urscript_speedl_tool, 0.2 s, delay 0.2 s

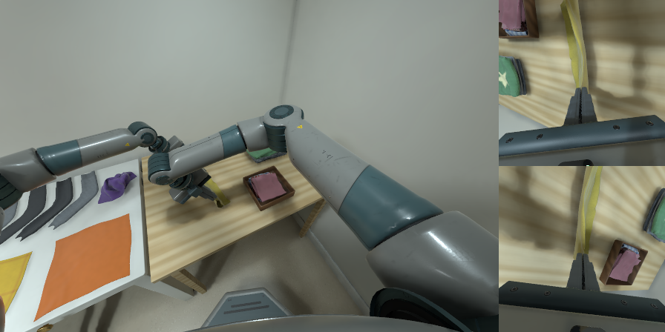R -146 568 366, 33 91 26, 72 -42 56, 2. L -272 568 524, 32 91 26, -72 42 -56, 2. Base. Camera 661, 0 73 68, 100 0 0

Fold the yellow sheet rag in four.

speedl(in_tool([-0.001, -0.100, 0.036, 0.00, 0.00, 0.00]), a=5) # right
rq_move(249) # right
speedl(in_tool([0.000, 0.102, 0.037, 0.00, 0.00, 0.00]), a=5) # left
rq_move(249) # left
set_base([0.000, 0.000, 0.00])
